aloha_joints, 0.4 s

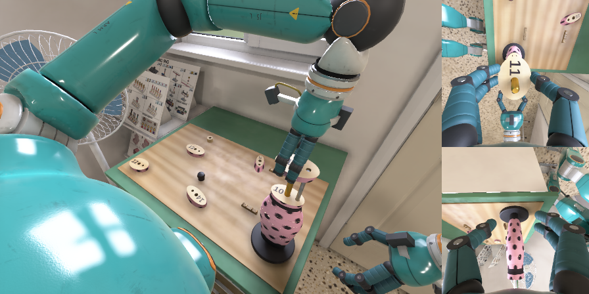R joints 72 81 -56 113 -67 62 30, 428 -180 122, -10 55 -83, -98 -19 0, 64, tips 0 -41 145, 12 40 147, -12 40 147. L joints 135 38 -80 98 -66 94 97, 407 -22 307, 1 10 -100, 99 15 2, 48, tips 0 32 145, 12 -31 146, -12 -33 147. Torso joints 412. Base. Camera 118 -119 564, 55 55 -63, 71 -71 -1
[2.355, 0.670, -1.402, 1.708, -1.148, 1.633, 1.686, 0.38, 0.000, 0.032, 0.145, 0.012, -0.031, 0.146, -0.012, -0.033, 0.147, 1.262, 1.413, -0.984, 1.975, -1.162, 1.079, 0.517, 0.51, 0.000, -0.041, 0.145, 0.012, 0.040, 0.147, -0.012, 0.040, 0.147, 0.412, 0.000, 0.000, 0.000]

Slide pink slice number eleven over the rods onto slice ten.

[2.235, 0.819, -1.362, 1.912, -1.261, 1.405, 1.732, 0.24, 0.000, 0.023, 0.144, 0.012, -0.025, 0.145, -0.012, -0.026, 0.146, 1.262, 1.413, -0.984, 1.974, -1.162, 1.079, 0.516, 0.51, 0.000, -0.041, 0.145, 0.012, 0.040, 0.147, -0.012, 0.040, 0.147, 0.412, 0.000, 0.000, 0.000]
